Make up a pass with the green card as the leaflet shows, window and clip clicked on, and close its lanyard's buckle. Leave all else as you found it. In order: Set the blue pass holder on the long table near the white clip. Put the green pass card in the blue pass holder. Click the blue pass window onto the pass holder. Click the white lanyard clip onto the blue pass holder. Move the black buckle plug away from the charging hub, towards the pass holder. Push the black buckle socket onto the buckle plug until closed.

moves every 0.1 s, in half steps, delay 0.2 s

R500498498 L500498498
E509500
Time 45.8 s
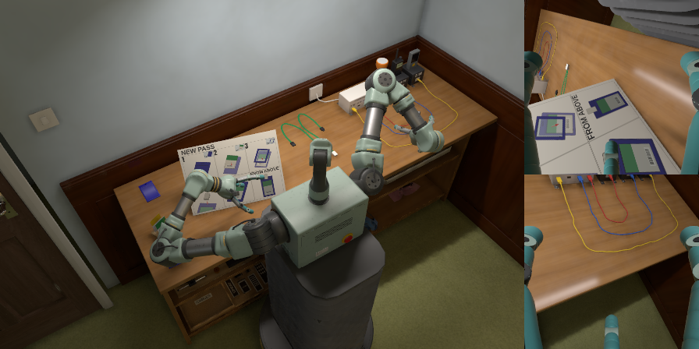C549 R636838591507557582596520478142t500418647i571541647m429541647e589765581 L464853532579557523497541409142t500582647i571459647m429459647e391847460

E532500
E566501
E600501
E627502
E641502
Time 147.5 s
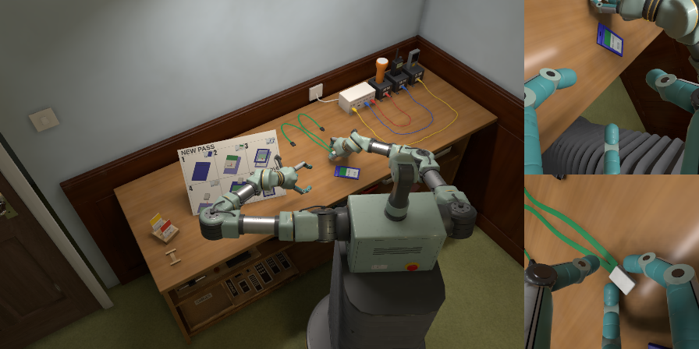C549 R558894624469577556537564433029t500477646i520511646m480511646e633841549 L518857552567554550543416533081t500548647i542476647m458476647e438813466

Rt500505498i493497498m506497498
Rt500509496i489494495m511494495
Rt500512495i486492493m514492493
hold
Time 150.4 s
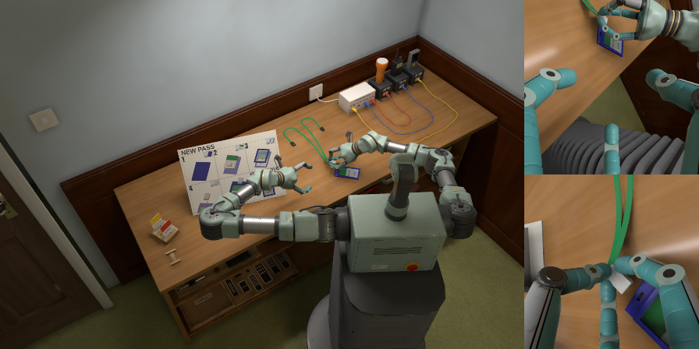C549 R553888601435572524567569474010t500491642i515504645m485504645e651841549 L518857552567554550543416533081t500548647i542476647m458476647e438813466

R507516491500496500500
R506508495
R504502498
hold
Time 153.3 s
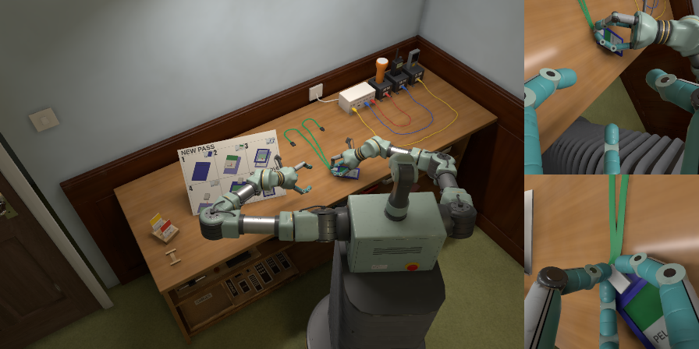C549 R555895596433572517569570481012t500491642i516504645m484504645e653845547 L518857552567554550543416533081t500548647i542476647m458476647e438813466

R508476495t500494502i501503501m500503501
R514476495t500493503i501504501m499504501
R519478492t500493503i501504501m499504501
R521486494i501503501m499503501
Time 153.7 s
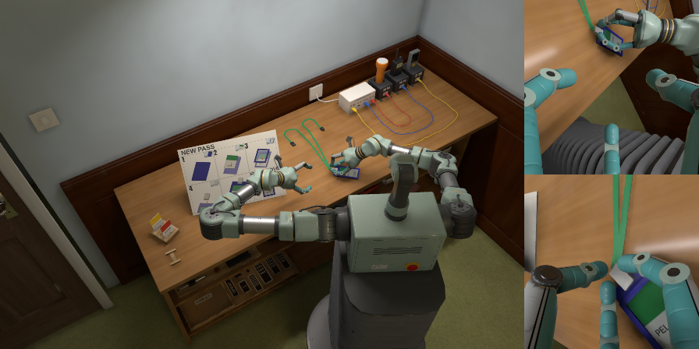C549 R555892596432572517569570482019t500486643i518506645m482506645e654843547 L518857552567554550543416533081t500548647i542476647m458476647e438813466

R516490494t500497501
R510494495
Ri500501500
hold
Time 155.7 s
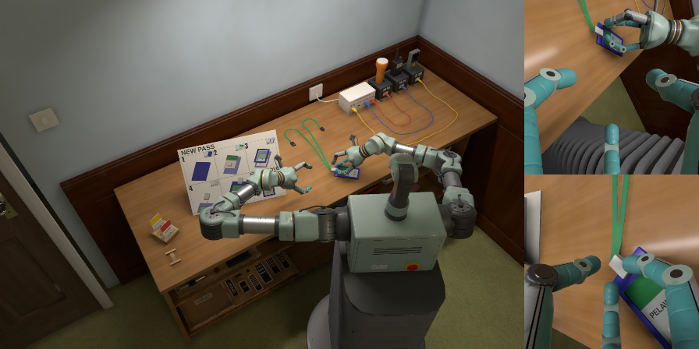C549 R559889595432572517569570481027t500478646i519511646m481510646e658842547 L518857552567554550543416533081t500548647i542476647m458476647e438813466

R498506498t500504500i496498500m504498500
Rt500504500i496498500m505498500
Rt500504500i496498500m504498500
R502500498t500504500i496498500m505498500
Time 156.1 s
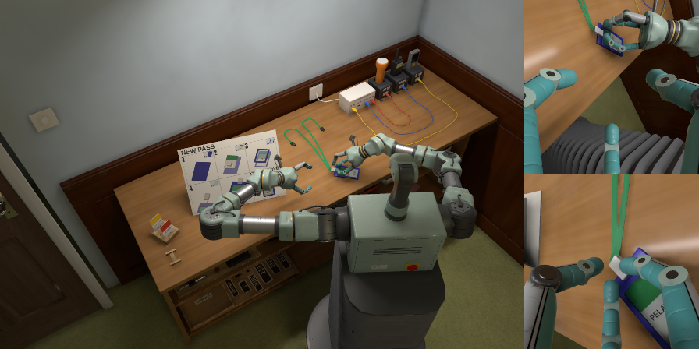C549 R558890595432571518569570482020t500482646i515509646m484509647e658843547 L518857552567554550543416533081t500548647i542476647m458476647e438813466

R502502498t500504500i496497500m505497500
R502506498t500504500i496497500
R502506498t500504500i496497500m505497500
R502508498t500504500i495497500m505497500
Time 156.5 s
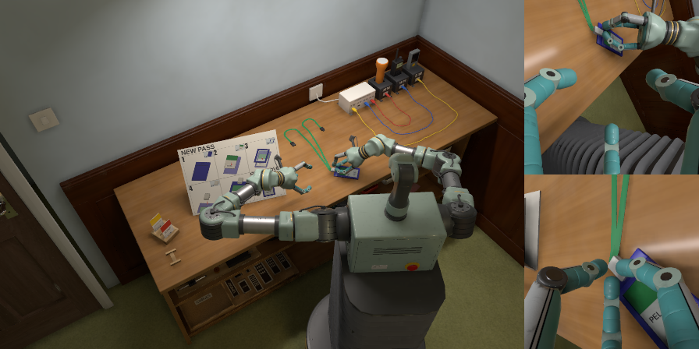C549 R558891595432571518569570482010t500487646i511507647m489506647e657843547 L518857552567554550543416533081t500548647i542476647m458476647e438813466

R502510498t500504500i495498500m505497500
R502516498t500504500i495498499
R504524498i498500499m502500499
R504528496t500505498i494498497m507498497
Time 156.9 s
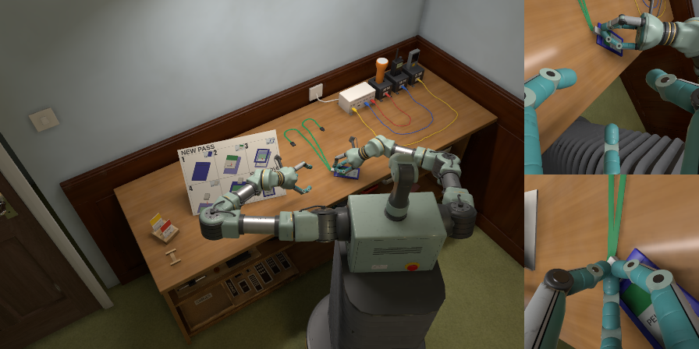C549 R558892595432571518569570482000t500491647i507503647m494503647e657844546 L518857552567554550543416533081t500548647i542476647m458476647e438813466

R504528496t500506497i494499497m507499497
hold
R500524498498500498500m507502498
R500522498t500507497
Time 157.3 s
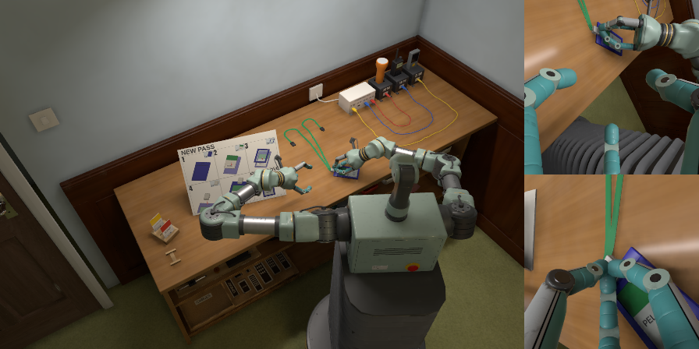C549 R558893595431570518568571483000t500489648i507499646m494498646e657846546 L519857552567554550543416532081t500548647i542476647m458476647e438813466

Rm506503498
Rt500507496
Rt500506496i494503499m506504498
R502518496i496502499m504503499
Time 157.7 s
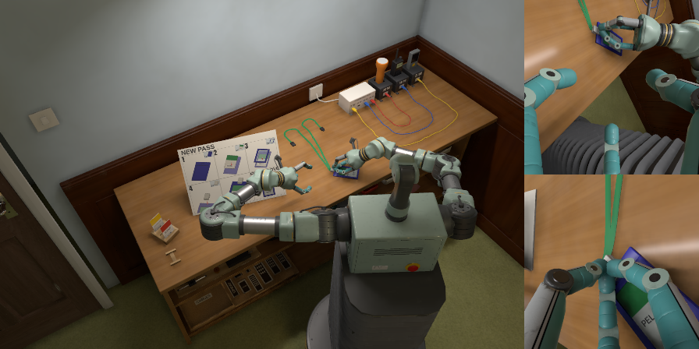C549 R558894596431570518568572483001t500488648i507498645m494497646e657846546 L518857552567554550543416533081t500548647i542476647m458476647e438814466

R502508496t500502498i500504500m500505500
R501496494t500497499i506508501m493509501
R502486496t500495499i509509501m490511501
R504472496i509510502m490512502
R504454496i507510502m492511502
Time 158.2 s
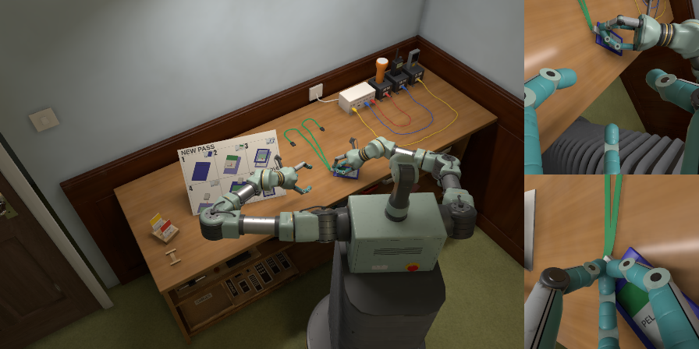C549 R558893595431571518568571482004t500486647i508500644m492500644e657845546 L518857552567554550543416533081t500548647i542476647m458476647e438813466

R502442496i503505501m496506501
R502442498i500501500m500501500
R502454498t500501500i499499500m502498500
R502472498
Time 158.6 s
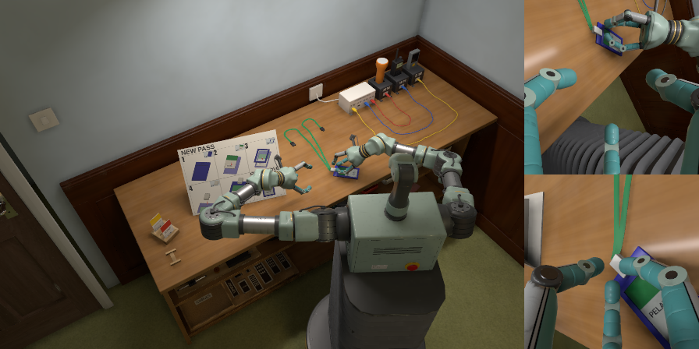C549 R558886595432571518569571482021t500482646i516510646m483511647e658840547 L518857552567554550543416533081t500548647i542476647m458476647e438813466

Ri499499500
Rt500501500m501498500
hold
hold
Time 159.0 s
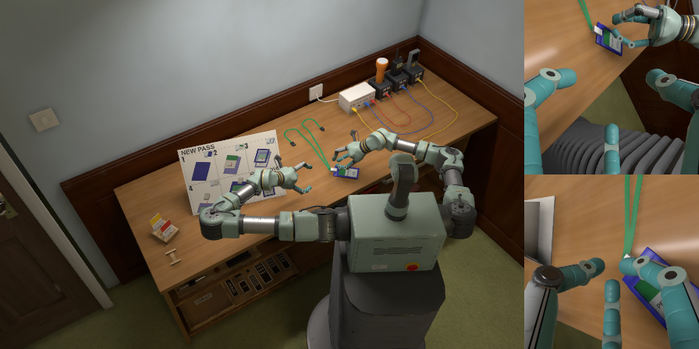C549 R558882595432571518569570482018t500483646i514509646m485509646e659838548 L518857552567554550543416533081t500548647i542476647m458476647e438813466

Lt500501500
Lt500507502i505497501m494497501
Lt500518503i515491502m484491502
Lt500528501i524486501m476486501
Lt500526498i524486498m477487498
hold
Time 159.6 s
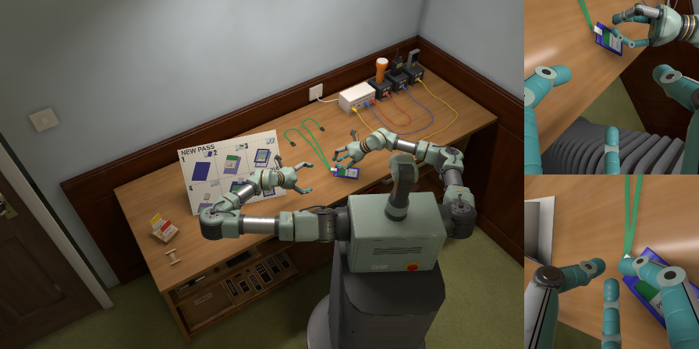C549 R558882595432571518569570482017t500484646i514508646m486508646e659838548 L518857552567554550543416533113t500565649i556468649m444468649e438813466

Lt500508498m493496498
Lt500503499
Lt500501500
hold
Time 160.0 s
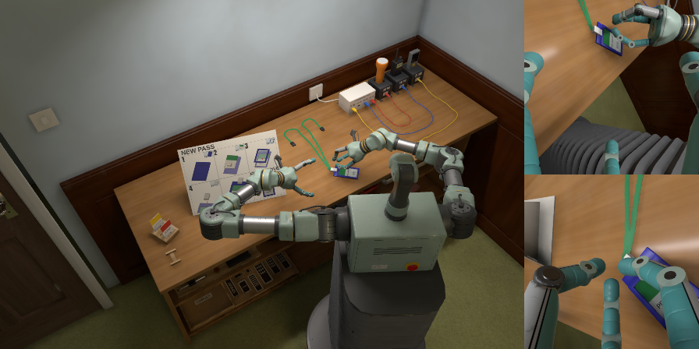C549 R558882595432571518569570482017t500484646i514508646m486508646e659838548 L518857552567554550543416533142t500582647i571459646m429459646e438813466

R504496498
R515494492500502502500
R533490487502504502500
R562484478502508504500
R587478469503510506500
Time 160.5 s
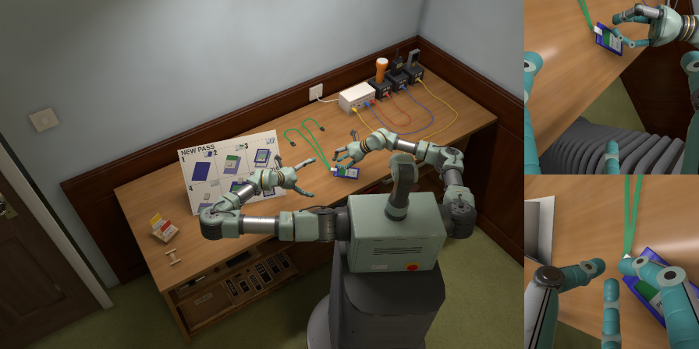C549 R559881595432571518568571482017t500484646i514508646m486508646e662838547 L518857552567554550543416533142t500582647i571459646m429459646e438813466

R611476462503512508500
R622472457503514508500
R628470457503516508500
R628470455503516508500
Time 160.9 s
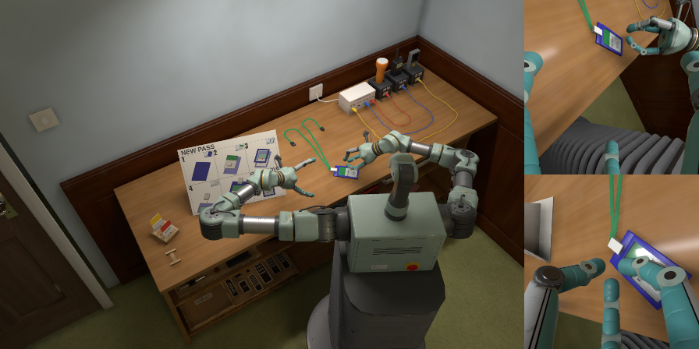C549 R572879591431568523565573479017t500484646i514508646m486508646e675838542 L518857552567554550543416533142t500582647i571459646m429459646e438813466

R626472457505516508500
R626472455505516508500
R628472455503516508500
R628470455503514508500
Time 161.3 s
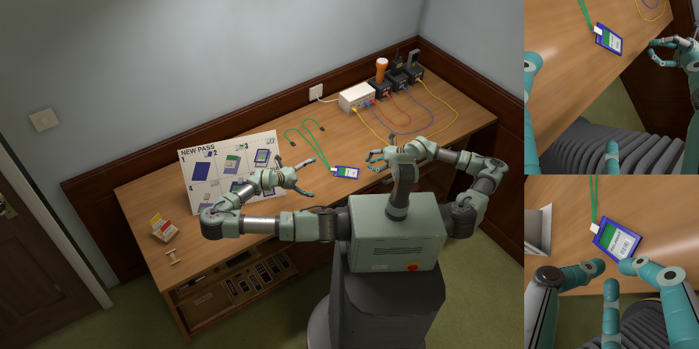C549 R598873583431564533558577474017t500484646i514508646m486508646e702837524 L518857552567554550543416533142t500582647i571459646m429459646e438813466

R628472457503514508500
R626472457505514508500
R626472457505516508500
R622472457503516508500
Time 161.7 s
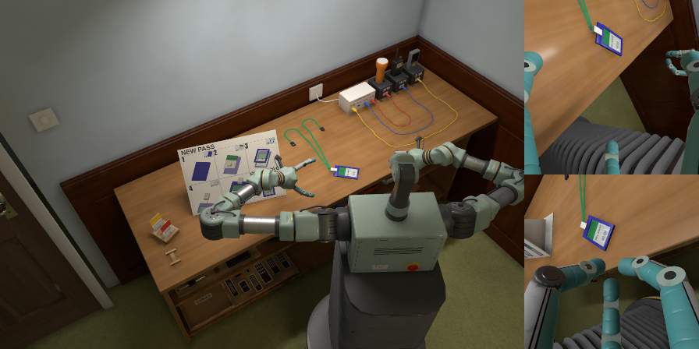C549 R621868575431560541552580471016t500484646i514508646m486508646e718832503 L519857552567554550543416533142t500582647i571459646m429459646e438813466

R613472460503514508500
R595476466503512506500
R570484475502508504500
R543490486
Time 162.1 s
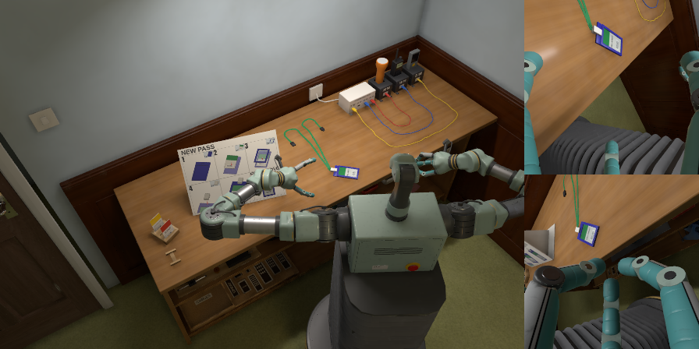C549 R641864569433556548546583468016t500484646i514508646m486508646e725826487 L519857552567554550543416533142t500582647i571459646m429459646e438813466

R521494494500502502500
hold
hold
hold
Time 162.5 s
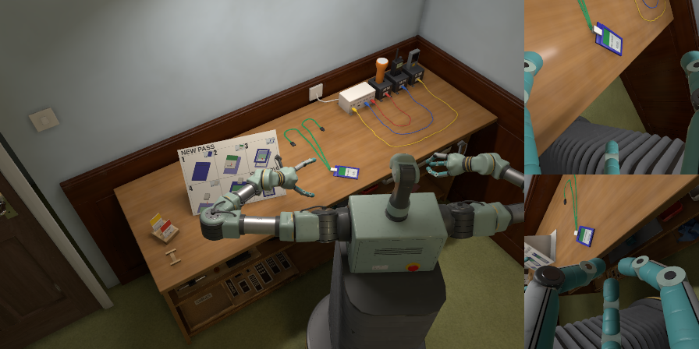C549 R651862566434554552543584467016t500484646i514508646m486508646e728821477 L519857552567554550543416533142t500582647i571459646m429459646e438814466

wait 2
R498498496
R496498496
hold
R498498498
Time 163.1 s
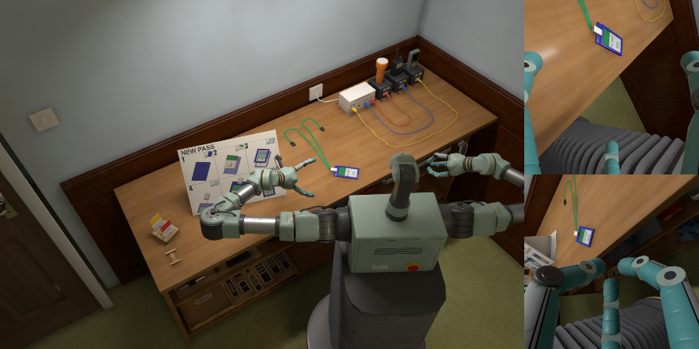C549 R651862566434554552543584467016t500484646i514508646m486508646e728821477 L519857552567554550543416533142t500582647i571459646m429459646e438813466

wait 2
B501499500
B505495502
B512489504
B519481507
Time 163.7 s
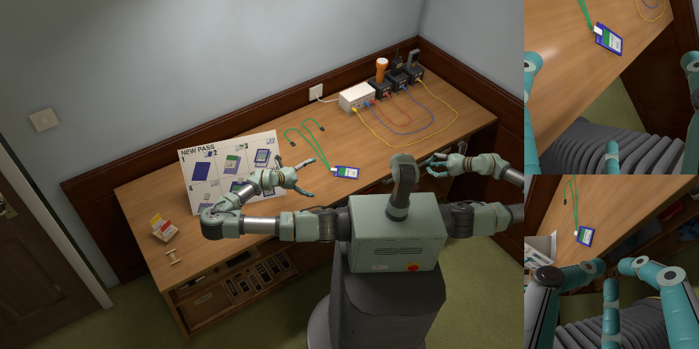C549 R650862566434554552543584467016t500484646i514508646m486508646e728821477 L519857552567554550543416533142t500582647i571459646m429459646e438813466

B527474510
B534467513
B540462515
B544457516
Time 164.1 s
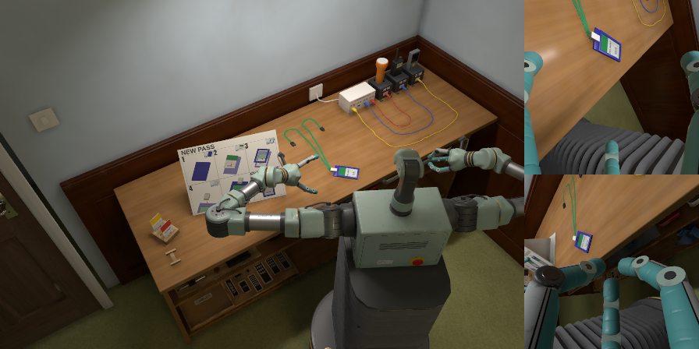C549 R655861574433554550544584468016t500484646i514508646m486508646e735821487 L523857558567554552542416533142t500582647i571459646m429459646e445814471

B548454517
B550452518
B551451519
B551451519
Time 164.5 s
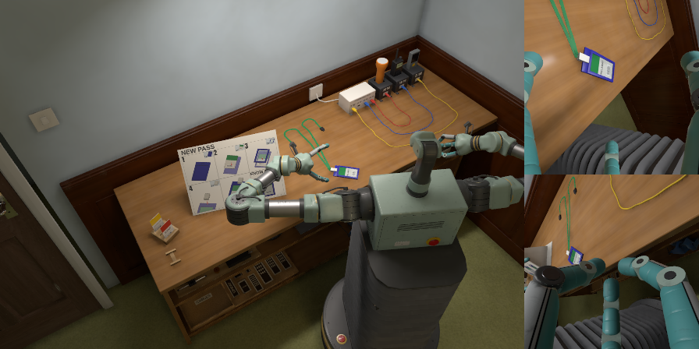C549 R666862595430554547545584470016t500484646i514508646m486508646e750821512 L536857573564554554541416535142t500582647i571459646m429459646e461814483

B551452519
B548455518
B544458516
B539463514
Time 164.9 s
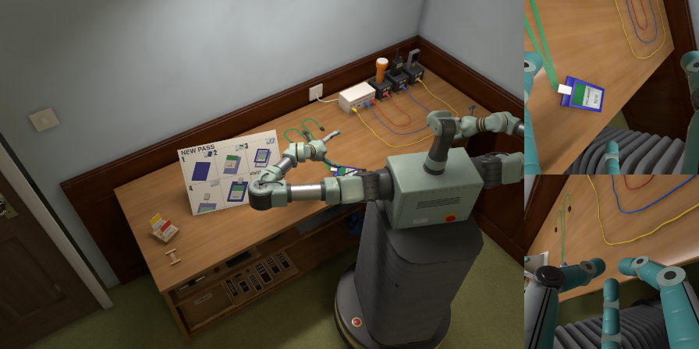C549 R680862624428554543547584472016t500484646i514508646m486508646e770821550 L551857594560554558539416538142t500582647i571459646m429459646e484813500

B533468512
B526474510
B519481507
B512489505
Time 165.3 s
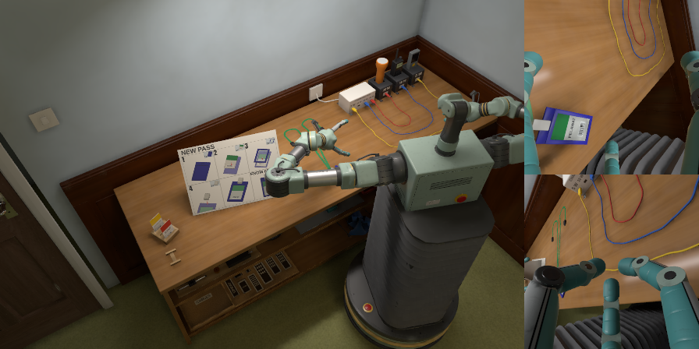C549 R687862642426554540547584474016t500484646i514508646m486508646e778821566 L560857607558555560538416539142t500582647i571459646m429459646e494813509

R496496496
hold
hold
hold
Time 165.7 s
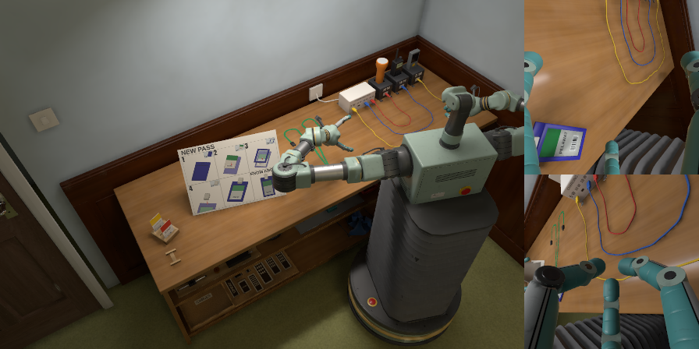C549 R690862649425554539548584475016t500484646i514508646m486508646e782821575 L563857612557554561537416540142t500582647i571459646m429459646e498813513

hold
hold
hold
hold
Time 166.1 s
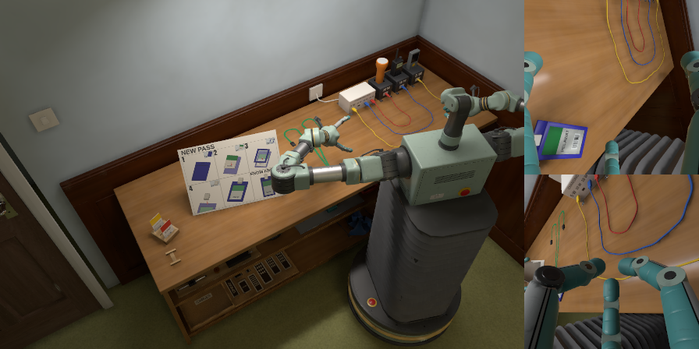C549 R689862649426554539548584475016t500484646i514508646m486508646e781821575 L562857612557554561537416540142t500582647i571459646m429459646e498813513

hold
Rt500504500i496498500m504498500 L498502504496496500500t500494500i494503500m505503500
L497506514492490501500t500488500i489506500m511506500
Rt500505500i496497500m504498500 L494512532482482503500t500489500i489506500m510506500
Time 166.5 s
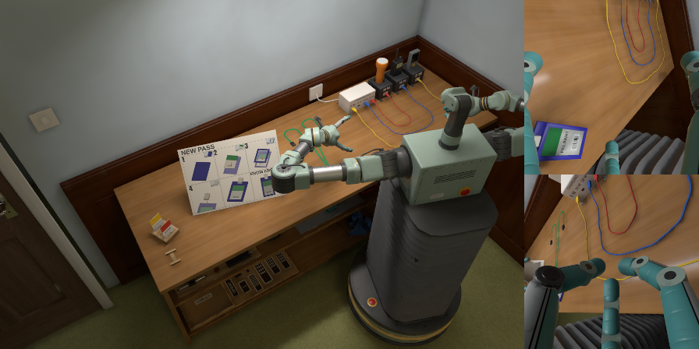C549 R689862649426554539548584475016t500484646i514508646m486508646e781821575 L562857612557554561537416540142t500582647i571459646m429459646e498813513

Rt500505500i496497500m505498500 L491518545474472504500t500491500i490506500m510505500
Rt500504500i496497500m504498500 L485524561466462505500t500494500i490506500m510506500
Rt500505500i496498500m505497500 L483530571464456505500t500494500i490506500m510506500
Rt500505500i495498500m505497500 L482530575460454505500t500494500i490506500m510506500
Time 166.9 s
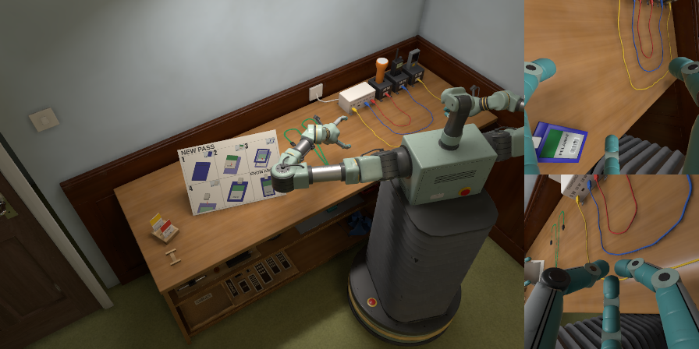C549 R689862649426554539548584475005t500490646i509505647m491505647e781821575 L561860618549563560532422554119t500569647i558467647m442466647e498822523

R500498498t500501500i498499499m502499499 L482532577460454505500t500493500i490506500m510506500
Rt500504498i494496497m506496497 L482530575457454507500t500492500i489506500m510506500
Rt500505497i493496496m507496496 L482532575457454507500t500492499i489506498m510506499
Rt500505498i494496497 L482530575457454507500t500491500i490506494m510506495
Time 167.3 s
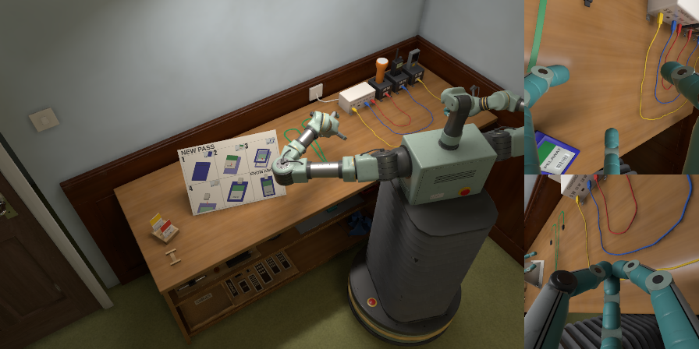C549 R689862649426554539548584475000t500493647i507505648m493504648e781821575 L557866630533576555518437576098t500562647i547473647m452473647e500830539

L484532577459454507500t500491500i490506490m511506491
L482532577459454507500t500491500i489506488m511506487
Rm506496497 L482534575459454507500t500489495i490506491m510505490
L482534575457454507500t500488491i491505495m509505494
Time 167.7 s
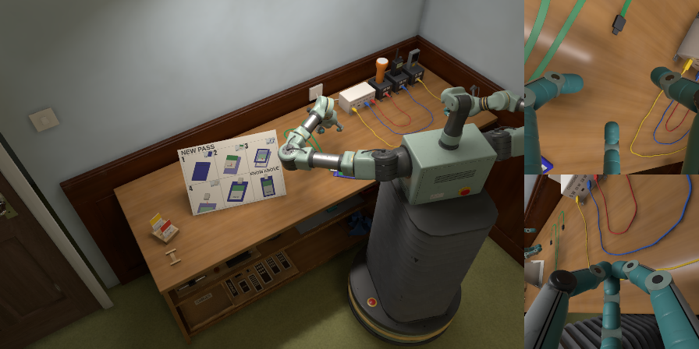C549 R689862649426554539548584475000t500493647i507504647m494504647e782821575 L553873646515591538492463592067t500550647i532482639m467481640e509833567

L482534575459454507500t500488488i498501498m503502498
L483534571461458507500t500488490i496502500m505503500
L483538561467464506500t500490494m503502500
L489540543476472504500t500493497
